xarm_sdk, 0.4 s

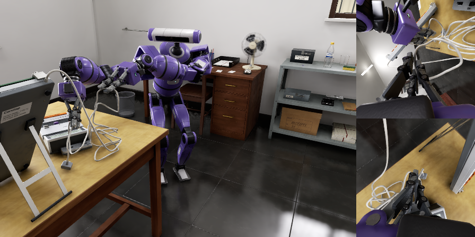R 795 -609 939, 56 -3 -83, -13 -99 -5, 0. L 736 -465 1057, 62 -73 -29, -19 21 -96, 4. Camera 1815 -474 1376, -88 26 -40, 28 96 1
right.set_servo_cartesian([795.3, -608.5, 939.3, -176.4, -33.7, -9.5])
right.set_gripper_position(0)
left.set_servo_cartesian([736.1, -464.8, 1057.4, -106.7, -0.5, -139.7])
left.set_gripper_position(24)

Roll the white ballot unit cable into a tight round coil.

right.set_servo_cartesian([795.1, -609.3, 932.6, -176.4, -33.8, -9.5])
left.set_servo_cartesian([736.6, -464.6, 1024.5, -108.0, -0.5, -139.7])
left.set_gripper_position(40)
